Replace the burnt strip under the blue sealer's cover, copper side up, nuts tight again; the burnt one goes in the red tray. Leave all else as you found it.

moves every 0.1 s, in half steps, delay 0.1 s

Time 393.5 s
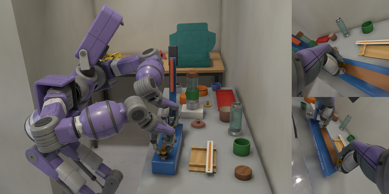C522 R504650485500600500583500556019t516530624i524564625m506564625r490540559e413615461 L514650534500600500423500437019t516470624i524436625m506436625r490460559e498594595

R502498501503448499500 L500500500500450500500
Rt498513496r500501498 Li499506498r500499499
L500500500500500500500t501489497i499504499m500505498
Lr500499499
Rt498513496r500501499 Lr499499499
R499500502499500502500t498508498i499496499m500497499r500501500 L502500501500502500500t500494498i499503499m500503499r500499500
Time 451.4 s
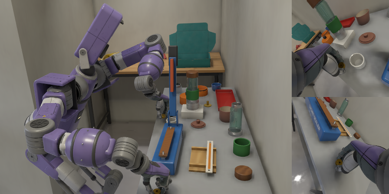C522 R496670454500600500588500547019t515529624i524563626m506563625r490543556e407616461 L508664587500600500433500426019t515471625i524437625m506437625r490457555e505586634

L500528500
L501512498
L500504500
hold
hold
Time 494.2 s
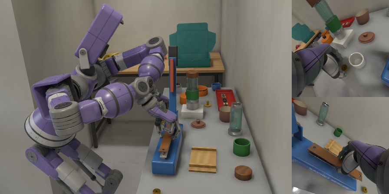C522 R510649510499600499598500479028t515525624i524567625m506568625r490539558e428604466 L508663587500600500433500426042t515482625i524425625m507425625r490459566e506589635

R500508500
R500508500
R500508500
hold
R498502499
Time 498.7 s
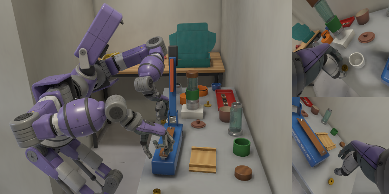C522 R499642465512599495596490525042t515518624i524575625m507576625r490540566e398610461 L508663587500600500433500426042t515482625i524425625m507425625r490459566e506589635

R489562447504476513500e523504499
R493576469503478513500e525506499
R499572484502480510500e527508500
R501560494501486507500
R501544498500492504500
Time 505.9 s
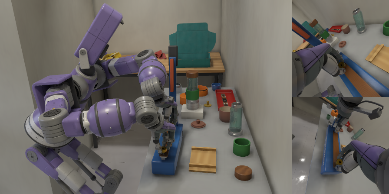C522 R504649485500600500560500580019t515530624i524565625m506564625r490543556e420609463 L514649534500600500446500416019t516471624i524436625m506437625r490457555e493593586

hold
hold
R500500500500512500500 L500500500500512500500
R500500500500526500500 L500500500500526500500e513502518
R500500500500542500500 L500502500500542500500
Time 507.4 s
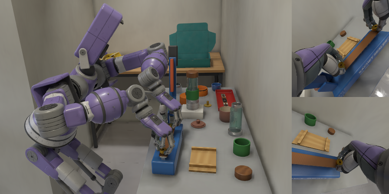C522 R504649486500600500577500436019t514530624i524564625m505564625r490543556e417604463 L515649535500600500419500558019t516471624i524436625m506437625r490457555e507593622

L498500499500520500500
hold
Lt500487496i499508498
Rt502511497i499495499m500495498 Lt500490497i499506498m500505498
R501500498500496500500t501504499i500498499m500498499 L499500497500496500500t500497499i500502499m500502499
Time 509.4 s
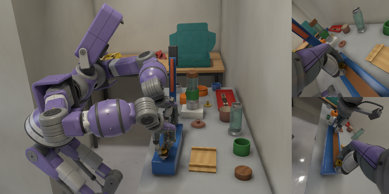C522 R504649485500600500560499580029t515525624i524568625m506568625r490540565e419608463 L515649534500600500447500415027t515474624i524432625m506432625r490459565e494595586

hold
hold
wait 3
Rt500504500i500498500m500497500 L502500501500502500500t500497500i499503500m500503500
R500500500500504500500t500505500i500497500m500495500 L502500501500504500500t500495500i499505500m500505500
R500500500500510500500t500505500 L500500500500508500500m500505500
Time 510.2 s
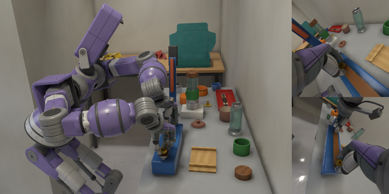C522 R504649485500600500560500580028t515525624i524568625m506568625r490540566e419608463 L515649534500600500446500416026t515474624i524433625m506433625r490459566e494595586

R500500500500514500500t500500499i500497501m500495500 L500500500500514500500t499500500i500505500m500505500
R500500500500522500500i500497501m500501500 L500500500500524500500t500497499i500501500m500501499
R500500500500536500500i500496500m500501500 L500502500500536500500t500491498i500503499m500503498r500500498
R499500497500562500500i500498499m500499499 L500502500500562500500t501485496i499505498m500505497r500500497e524494544
R499500497500582500500t501505500i499497499m500495499 L500500500500582500500t501485496i499506498m500506498
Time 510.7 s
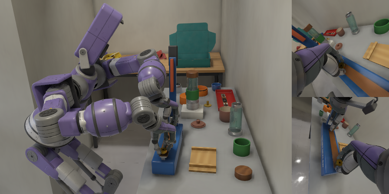C522 R504649485500600500574500567023t515527624i524564626m506566626r490540566e415608462 L515649534500600500431500428021t516472624i524436626m506436625r490459566e496593590

R500500500500594500500t501509498i499494498m500493498r500500497 L500500500500594500500t500485496i499506498m500507498r500500497e530480576
R500500500500596500500t501513497i498491498m499491497 L502500501500594500500r500500497
R500500500500598500500r500500497e505482503 L502500501499596502500
R501500498500600500500r500500497 L500500500499598502500r500500497
R501500498500602500500 L500500500499600502500
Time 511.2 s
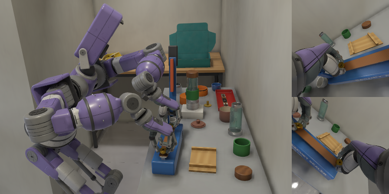C522 R504649485500600500599500489020t515529624i524564626m506564625r490540563e410606461 L515649534500600501400500504019t516471624i524437625m506437625r490459561e504591609

R501500498500604500500r500500497 L500500500499602502500
R501500498500582500500t501512497r500501497e563480517 L502500501498580499500i499507498r500499497
R500498500498542499500 L502500501498540499500
R498498499t501511497i499495498m500495498r500501497 L501500498499510502500
Rt500509498m501496499r500501498 Lt499486496r500499499
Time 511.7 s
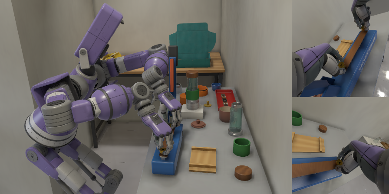C522 R504649485500600500565500424020t515528624i524563626m506563625r490541558e423601464 L515649534501600500429500571019t516471624i524436625m506437625r490458557e508596627

Rt500510497
R500500500500496500500t500505499i500497499m500498499 L500500500500498500500t499493498i499503499m500503499
R500500500502494501500t500499500i500499500m499499499r500499501 L500500500500494500500t501500500i499500500m500500501r500501500
R500500500502484501500i500501500m499500499 L500500500500482500500t500501500i500499500m500499500
R500500500500466500500t500498500i499502500m500501500 L500500500500468500500t500501500i500498500m500498500
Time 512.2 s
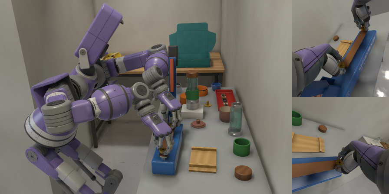C522 R504649485500600500567500425021t515528624i524564626m506564625r490542557e422602464 L515649534500600500428500570021t516472624i524436625m506436626r490458556e508596627

R500500500500444500500t500498500i500502500m500503500 L500500500500444500500t500502500i500498500m500498499e491480457
R500500500500418500500t500498500i500503500m500503500 L500500500500418500500t500502500i500497500m500497500
R498500499500404500500i500502500m500503500 L499500497500404500500t500502500m500498500e479484415
R499502497503402499500t499500500i500503500r500500503 L499502497502402501500i500499500m500498500r500500501
R501500498503404499500r500499505 L500500500503404499500r500501505
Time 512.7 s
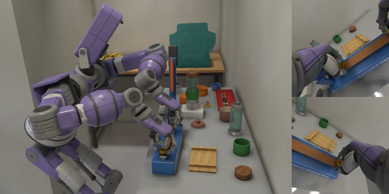C522 R504649485499600500597501476027t515525624i524567626m506567625r490541558e411605462 L515649534500600499401500517027t516475625i524432625m506433626r490459556e505592613

R500498500501408498500i500501500r500499506e503502499 L500500500501408498500t499500500r500500507e469500421
R500498500501408498500r500500505 L500500500501408498500r500500507
R501500498501402498500 L500500500502402501500i500499500r500500505
R502502501500404500500r500500502 L500502500502406501500r500501503e464516434
R503500504501438498500 L500500500501440498500
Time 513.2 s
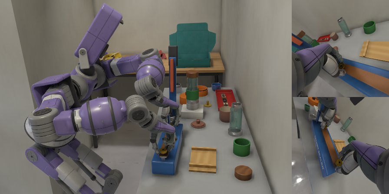C522 R504649485500600500580500560028t515525624i524569626m506568625r490540565e414608462 L515649534500600500426500433028t515475625i524432625m506432625r490459564e497595592

R499498502501478498500 L500498500499480497500
R497498501
hold
Rt500502500i500496500m501497500 Lt500496500i500502500m500503500
R500502500499502502500t500504500i500494500m501495500 L500500500500502500500t500494500i500505500m500505500
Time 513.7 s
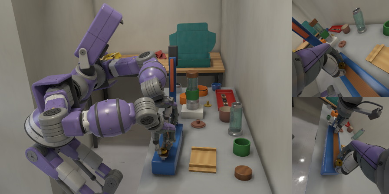C522 R504649485500600501560499580028t515525624i524569626m506568625r490540566e419608463 L515649534501600500446500416029t515475625i524431625m506432625r490460566e494595587

R500500500499504502500t500504500i500494500m500495500 L500500500502504501500t500494500m500505500
R500500500500508500500t500504500i500494500m500498500 L500500500502510501500t500500499i500505500m500505500
R500500500500514500500t501503499i499498499m500498499 L500500500500514500500t500497499i500501500m500501499e502486510
R500500500500524500500t501508498i499496498m500496498r500500498 L500500500498524499500t500492498i500502499m500503498
R499500497500538500500t502510497i499496498m500495498r500500497 L500500500500536500500t501486497i499504499m500505498r500500497
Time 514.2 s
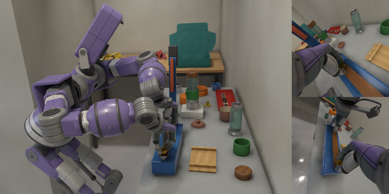C522 R504649485500600500565500576022t514527624i524563626m506564626r490540566e418608463 L515649534500600500441500419022t515473624i524436626m506436626r490460566e495594587

R499500497500562500500 L500500500499560502500t501483496i499506498m500507498e527502543
R500500500500584500500i499494499r500500497e454488497 L502500501499584502500i499506498r500500497
R500500500500592500500t501510498i499493498m499494498r500500497 L502500501500592500500t500485496m500507497r500500497e529480571
R500500500500592500500t501511497i499492498m499493498 L502500501500592500500
R500500500500594500500t501513497r500500497 L502500501500594500500r500500497
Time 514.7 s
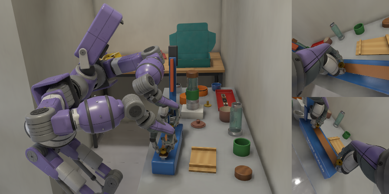C522 R504649485500600500597500526020t515529624i524563626m506564625r490540561e409606461 L515649534500600500405500468019t516471625i524437625m506437625r490460562e501591600

R500500500500600500500t502513497 L502500501500598500500
R500500500500602500500m500493497r500501497e551480511 L502500501499600502500r500499497
R501500498500606500500 L500500500499604502500
R501500498498586499500 L501500498497586501500
R500500500498546499500r500501499 L503500499497544501500r500499499
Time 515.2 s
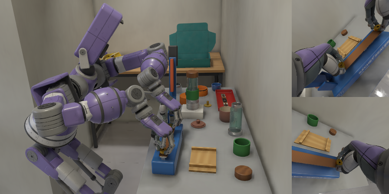C522 R504649485500600501579501439019t514529624i525563626m506563625r490541557e418602463 L515649534500600501417500556019t516470625i524436625m506437625r490459558e507594623

hold
R501500498 L501500498500500500500
Rt502512497i498493498m500495498r500502499 Lt499485496r500499499
R501500498500498500500t501507498i499496499m500497499r500501500 L501500498500498500500t499492498i499503499m500504499
R501500498500494500500t500501500i500499500m500499500r500499500 L501500498500494500500t500499500i500501500m500501500r500501500
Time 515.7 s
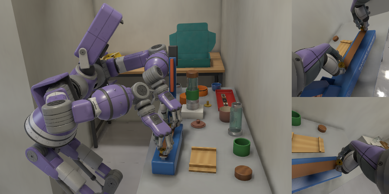C522 R504649485500600500565500424019t514529624i524563625m506563625r490542556e423602464 L515649535500600500430500571019t516470625i524436625m507437625r490458557e508596627

R500500500500484500500t500499500i500501500m500501500e488496498 L500500500500484500500t500501500i500499500m500499500r500501501
R500500500500470500500t500499500i500502500m500502500r500499500 L500500500500468500500t500501500i500498500m500498500
R500500500502448501500t500499500i500503500m500503500 L500500500500446500500t500502500i500497500m500498500e492482460
R500500500502420501500t500498500i500503500m500503500 L500500500500420500500t500502500i500497500m500497500
R498500499500404500500m500503500 L499500497500406500500t501502500i500498500e480482417
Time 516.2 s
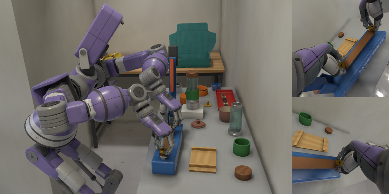C522 R504649485500600500582500442024t515526625i524565626m506565625r490542556e417602463 L515649535500600500414500551024t516473625i524434625m507435625r490458557e507594622

R498500499501402498500i500503500r500500503 L499500497502402501500i500501500r500500501
R500500500501404498500t501500500r500499505 L500500500502404501500t500501500i500501500r500501504
R503500499501406498500r500500506 L499502502500408500500t499500499i499500500r500501505e469496421
R503500499500408500500i499500500r500499506 L500502500501408498500i500499500r500501506
R500500500500402500500r500499505 L500500500503402499500r500500505
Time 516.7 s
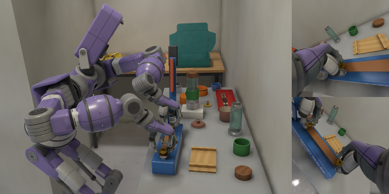C522 R504649485499600500596501527029t515525624i525569626m506568625r490541561e409607461 L515649534499600499406499466028t516475625i524433625m507432625r490459560e501592600

R500500500502402501500e558502510 L500500500502402501500e464520430
R502500501503432499500 L500500500500434500500r500500502
R501498503501474498500
hold
hold
